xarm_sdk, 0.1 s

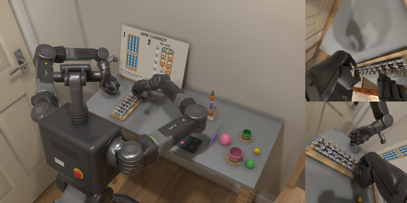R 524 82 32, 2 22 -98, 5 98 22, 0, tips 15 44 106, 19 53 109, 6 45 63, -10 43 56, -22 41 51. L 479 187 61, -25 -93 -28, 38 -36 85, 1, tips 18 -35 106, 18 -59 108, 6 -43 74, -10 -40 66, -22 -39 59. Base. Camera -419 -680 1132, 59 42 -69, 54 -84 -5
right.set_servo_cartesian([524.4, 82.2, 32.4, 167.5, 0.3, 177.0])
right.set_gripper_position(0)
right.move_thumb(14.9, 44.0, 106.1)
right.move_index(18.8, 53.0, 108.6)
right.move_middle(6.4, 45.2, 62.7)
right.move_ring(-9.7, 43.1, 56.5)
right.move_little(-21.7, 41.4, 51.1)
left.set_servo_cartesian([478.9, 187.3, 60.9, 108.0, 26.3, -6.6])
left.set_gripper_position(8)
left.move_thumb(17.7, -35.2, 106.1)
left.move_index(18.4, -59.2, 108.1)
left.move_middle(6.4, -43.2, 73.9)
left.move_ring(-9.9, -39.9, 65.8)
left.move_little(-21.5, -39.2, 59.3)
base.move(0.0, 0.0, 0.0)

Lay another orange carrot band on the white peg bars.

right.set_servo_cartesian([523.0, 78.6, 31.1, 162.9, 0.0, 175.9])
right.move_thumb(18.4, 47.5, 104.1)
right.move_index(20.3, 47.6, 105.4)
right.move_middle(6.4, 45.4, 62.7)
right.move_ring(-10.7, 43.1, 55.5)
right.move_little(-21.7, 41.5, 51.9)
left.set_servo_cartesian([478.6, 187.2, 60.9, 108.1, 26.3, -6.6])
left.set_gripper_position(10)
left.move_thumb(17.8, -35.2, 106.1)
left.move_index(18.8, -59.0, 107.5)
left.move_middle(6.4, -43.9, 73.3)
left.move_ring(-9.9, -39.8, 65.8)
left.move_little(-20.9, -39.5, 59.3)
base.move(0.0, 0.1, 0.0)
